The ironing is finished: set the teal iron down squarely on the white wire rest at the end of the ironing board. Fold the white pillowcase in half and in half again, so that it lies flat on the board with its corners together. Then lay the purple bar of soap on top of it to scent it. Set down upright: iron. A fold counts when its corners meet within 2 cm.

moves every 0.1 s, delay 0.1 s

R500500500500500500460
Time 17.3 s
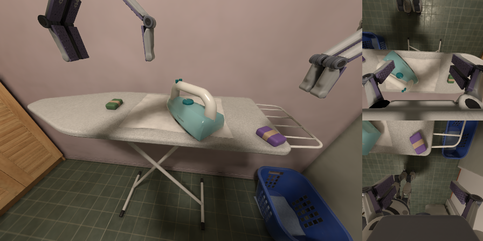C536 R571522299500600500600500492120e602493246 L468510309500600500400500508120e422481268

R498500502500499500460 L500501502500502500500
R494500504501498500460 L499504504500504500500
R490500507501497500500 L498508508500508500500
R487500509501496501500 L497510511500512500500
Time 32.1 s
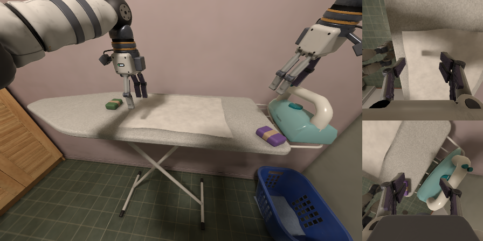C536 R580533343496597523590493542080e592500266 L458547350500600500512500599080e428506291

R474508502497482498500
R473509502497481498500
R474509502496481497500
R473509502496481497500
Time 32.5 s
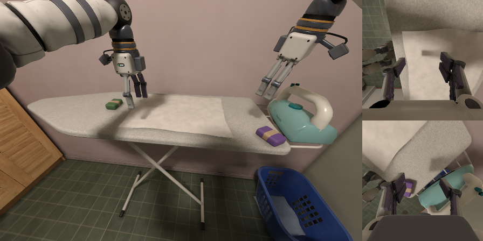C536 R569536343495598517575493565080e586501271 L458547350500600500512500599080e428506291

R473508502496482498500
R472510501497482498500
R470513502497481497500
R468519502496481497500 L499503501
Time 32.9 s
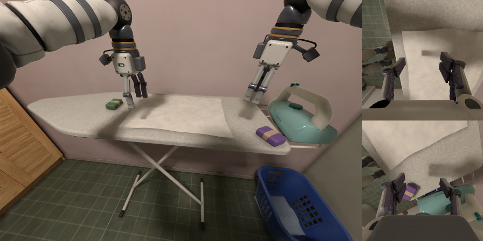C536 R557540344495599510555494583080e579502276 L458547350500600500512500599080e428506291

R465525502496482498500e481513514 L498508504
R463532502497483498500e483515514 L496514507500501500500
R464534502497485498500e481515513 L495521510500502500500
R468531502498487498500e482514511 L494525512
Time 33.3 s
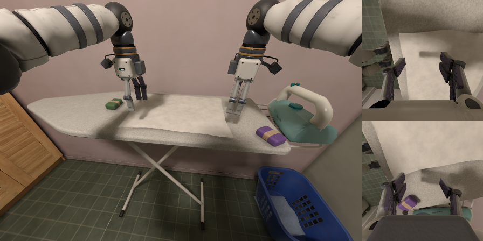C536 R542552345497600503531498595080e570507281 L457551352500600500513500599080e428508292

R474528502498489499500 L493526512500502500500
R480521501499492499500 L495522511
R487513500499495500500 L496515508
R492508500500497500500 L498509505
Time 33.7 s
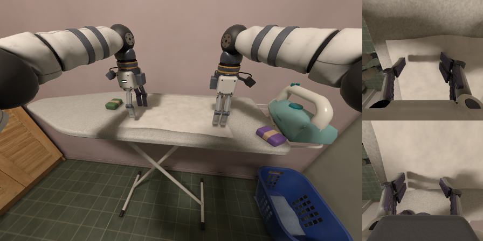C536 R532562346500600500517500598080e563512285 L455561356500600499515501599080e429514294

L499504502
hold
hold
hold
